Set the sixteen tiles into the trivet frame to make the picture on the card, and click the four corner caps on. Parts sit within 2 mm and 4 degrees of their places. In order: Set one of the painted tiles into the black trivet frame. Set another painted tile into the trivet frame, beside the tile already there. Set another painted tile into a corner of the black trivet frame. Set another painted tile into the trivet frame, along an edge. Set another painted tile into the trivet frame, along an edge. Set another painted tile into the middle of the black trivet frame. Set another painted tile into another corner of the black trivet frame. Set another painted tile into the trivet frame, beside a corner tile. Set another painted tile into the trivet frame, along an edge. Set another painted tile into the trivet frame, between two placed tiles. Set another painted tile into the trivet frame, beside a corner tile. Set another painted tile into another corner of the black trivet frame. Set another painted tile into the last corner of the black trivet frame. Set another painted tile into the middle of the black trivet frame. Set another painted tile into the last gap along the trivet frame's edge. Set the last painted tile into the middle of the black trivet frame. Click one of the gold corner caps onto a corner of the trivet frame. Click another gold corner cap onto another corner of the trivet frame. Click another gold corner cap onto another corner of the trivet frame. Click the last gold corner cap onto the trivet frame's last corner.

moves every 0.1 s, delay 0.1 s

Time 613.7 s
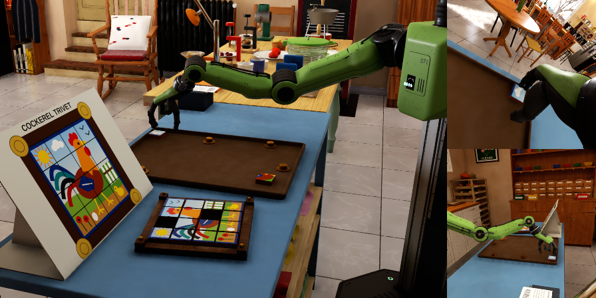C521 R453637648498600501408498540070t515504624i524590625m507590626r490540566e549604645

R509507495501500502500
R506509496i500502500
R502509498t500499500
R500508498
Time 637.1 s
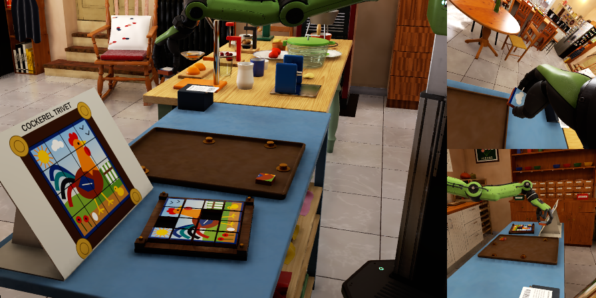C521 R456588646501600500419500558040t515519624i524573625m507573625r490542556e550542642

R500479500e500480500
R500480500e500480500
R501480500e500481500
R501482500e500481500
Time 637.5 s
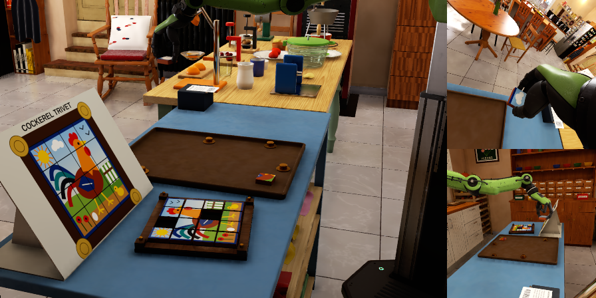C521 R456580646501600500419500558040t515519624i524573625m507573625r490542556e550533642

R501486500e501481499
R500490499e501486499
Re500493500
R500498500
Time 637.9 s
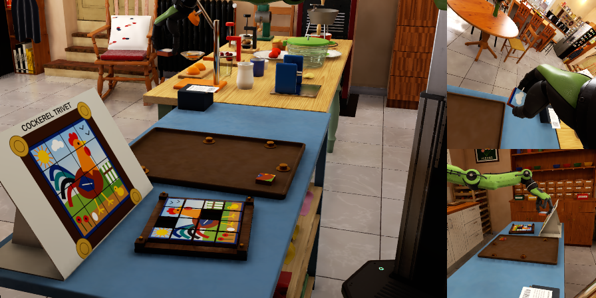C521 R456574646500600500419500558040t515519624i524573625m507573625r490542556e550526642

hold
hold
hold
B500500501
B500500507
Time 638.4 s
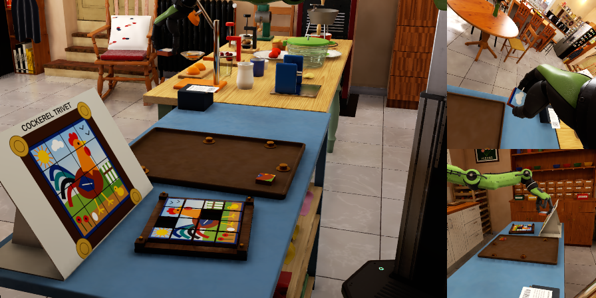C521 R456574646501600500419501558040t515519624i524573625m507573625r490542556e550526642

B500500518
B500500531
R500499496 B500500543
R501499496 B500500554
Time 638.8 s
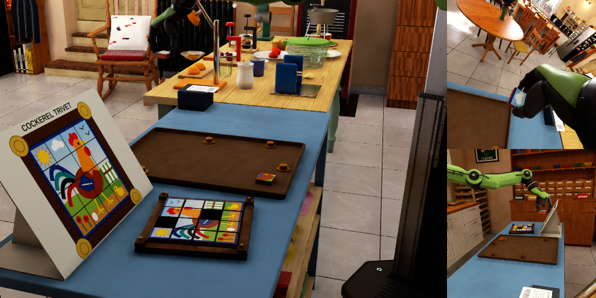C521 R455574632501600500415501553040t515519624i524573625m507573625r490542556e549526636

R501499497 B500500563
B500500569
R501499499500499500500 B500500574
B500500578
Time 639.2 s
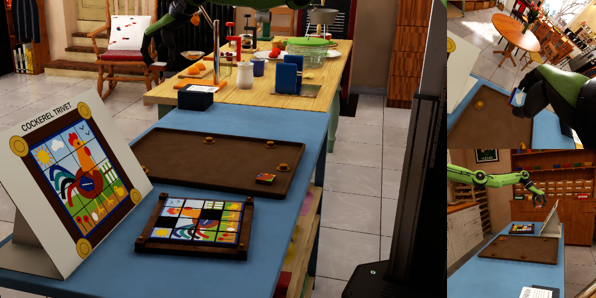C521 R457574590501600500407501536040t515519624i524573625m507573625r490542556e549526614

B500500580
B500500579
B501500577
B501500572
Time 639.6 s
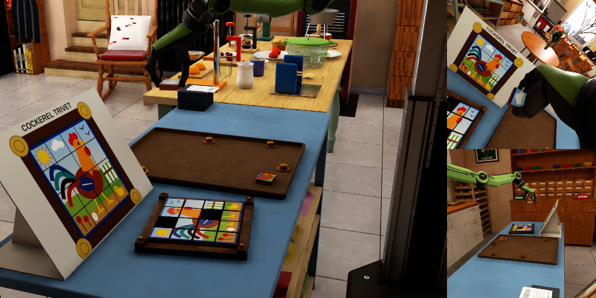C521 R470574541501600500401501512040t515519624i524573625m507573625r490542556e554526585

B500500565
B500500557
R500499502 B500500547
R499499502 B500500536
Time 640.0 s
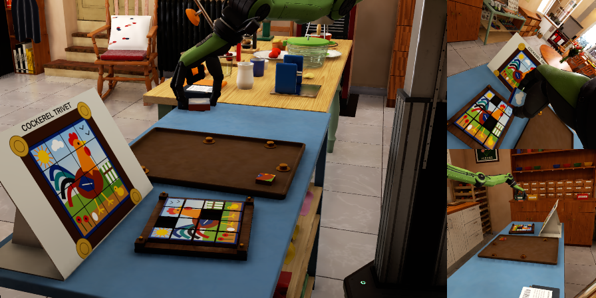C521 R487574508501600501400501496040t515519624i524573625m507573625r490542556e564526562

B500500524
B501500512
R498500502 B503500502
B508500494
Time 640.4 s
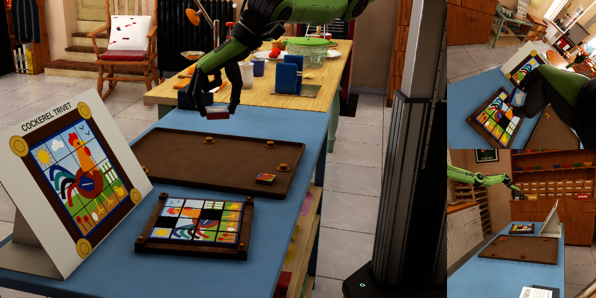C521 R496574493500600501401501488040t515519624i524573625m507573625r490542556e569526554

B516500487
R501500498500500500500 B525499482
B532499477
R500501498 B539499474
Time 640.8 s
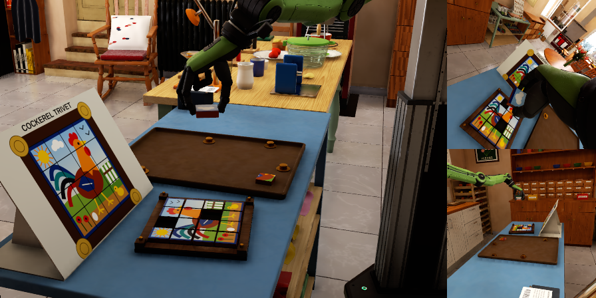C521 R490574495500600500400500493040t515519624i524573625m507573625r490542556e566526551

R500500500500501500500 B546499469
B552498463
B557498458
R499501500 B562498456
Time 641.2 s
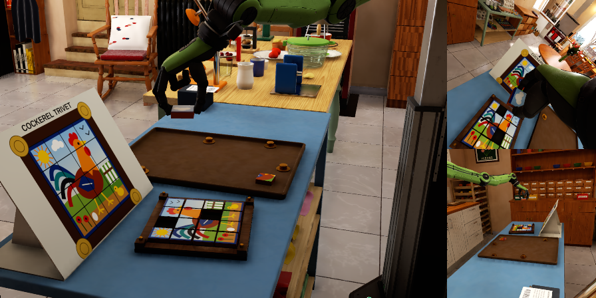C521 R477574494500600500400500503040t515519624i524573625m507573625r490542556e559526543

R499501499 B566497453
B569497449
B571497449
B572496448
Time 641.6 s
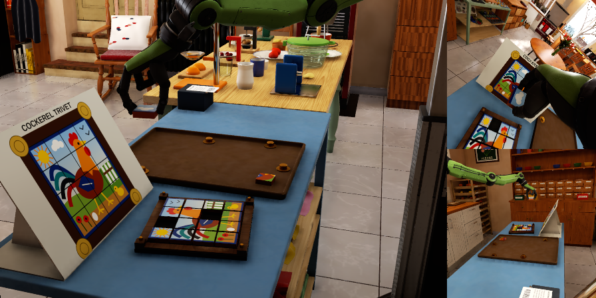C521 R461574494500600500401500516040t515519624i524573625m507573625r490542556e547526533

B573496446
B573496448
B571497450
Rm499494499r500501500 B569497451
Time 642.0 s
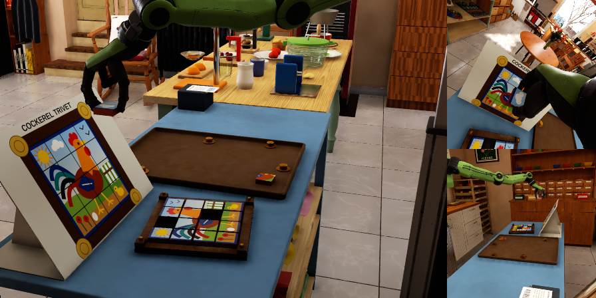C521 R439574499501600500406500533040t515519624i524573625m507573625r490542556e533526522

B567497452
B563497454
B558497458
B552498463
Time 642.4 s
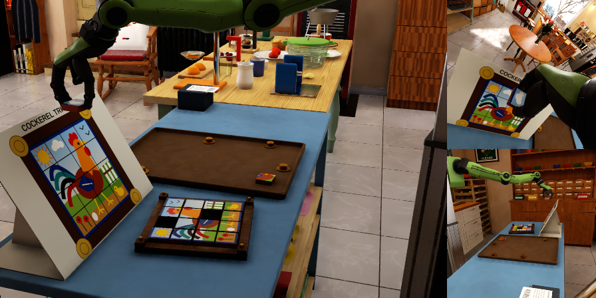C521 R422574505501600500411500546040t515519624i524573625m506573625r490543556e518526515

B546498468
B540498472
B533499476
R501499500 B526499483
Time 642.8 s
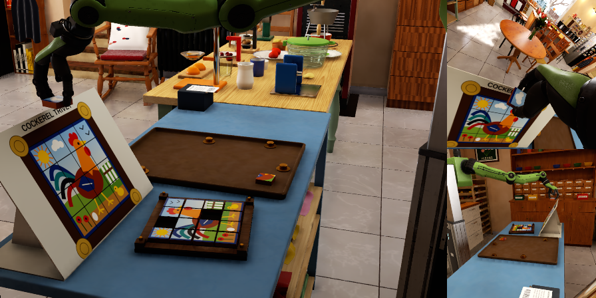C521 R411574511501600500416501554040t515519624i524573625m506573625r490543556e507526512

R501499499 B518499488
B510499493
hold
hold
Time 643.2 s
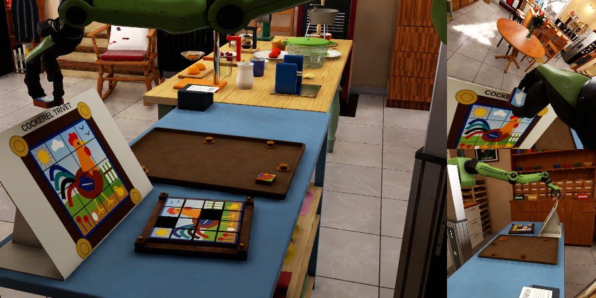C521 R407574511501600500417501556040t515519624i524573625m506573625r490543556e502526510

hold
hold
hold
hold
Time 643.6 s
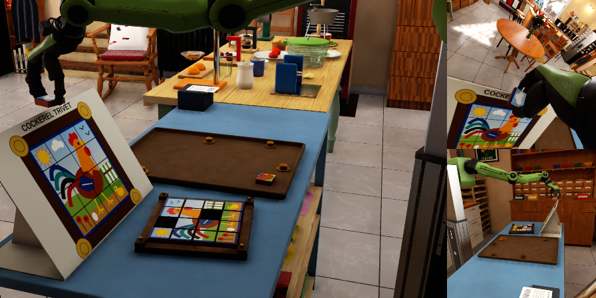C521 R408574512500600500417500556040t515519624i524573625m506573625r490543556e502526510

hold
hold
hold
hold
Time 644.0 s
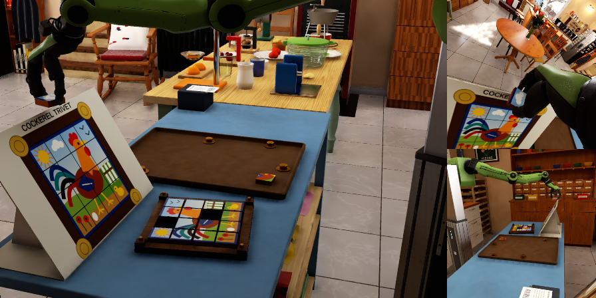C521 R408574513500600500418500557040t515519624i524573625m506573625r490543556e502526510

R508501488498505498500 B500500500
R517504477495510496500
R529516475496515493500
R538528481498519490500
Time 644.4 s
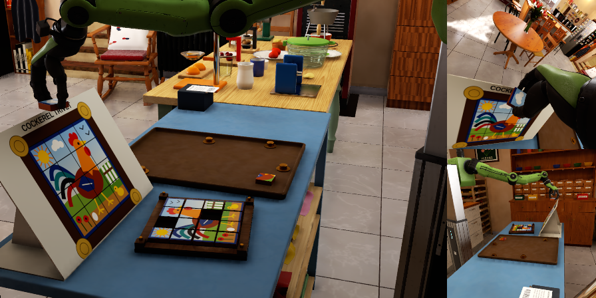C521 R411575508503600496422505562040t515519624i524573625m506573626r490543556e503528509

R542537491500522490500
R542540500502523492500
R542541507504524495500
R541541508505525498500
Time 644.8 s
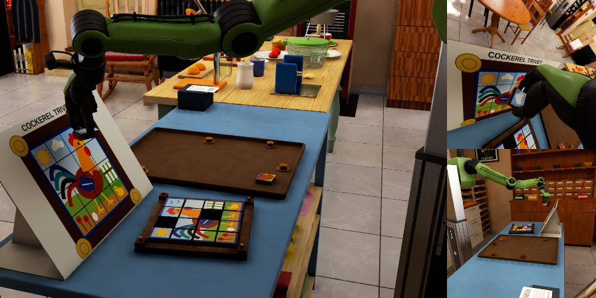C521 R430591503514599493449513585040t515519624i524573625m506573626r490543556e507538507

R540541505505524500500
R539542501504522502500
R539543497504521504500
R540544494503519505500
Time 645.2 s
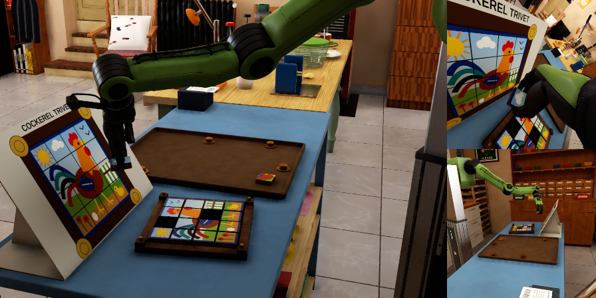C521 R447609505510599496481506598040t515519624i524573625m506573626r490543556e515549509

R541544493503518505500
R540542493502516504500
R535535493501513504500
R528526494501510503500
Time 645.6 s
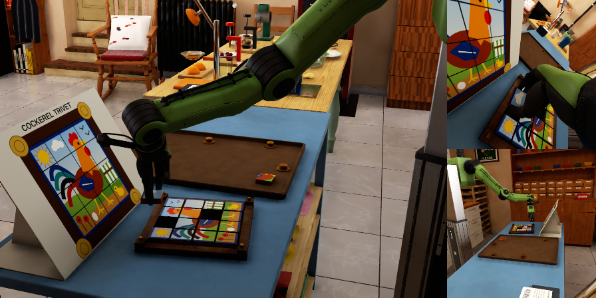C521 R463627502502600498505502600040t515519624i524573625m506573626r490543556e525560509

R516514497501506501500
R505505499500502500500
hold
hold
